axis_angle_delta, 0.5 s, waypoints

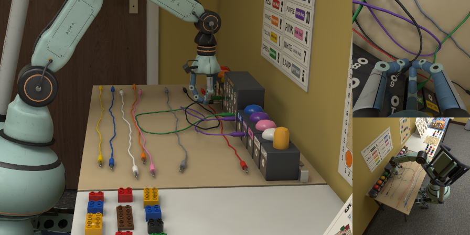R 497 -97 789, -1 -1 -100, 16 99 -1, 6, tips 0 -14 146, 6 7 145, -5 7 143. Base. Camera -372 -1710 1292, 41 86 -29, 90 -43 1

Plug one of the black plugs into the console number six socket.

position: 0.3 -0.2 -0.2; rotation: 0.74 0.21 0.64 0.7; gripper: 1.0; thumb: 0.0 2.1 -1.2; index: -2.2 -1.6 -1.8; middle: 1.6 -1.4 -1.4
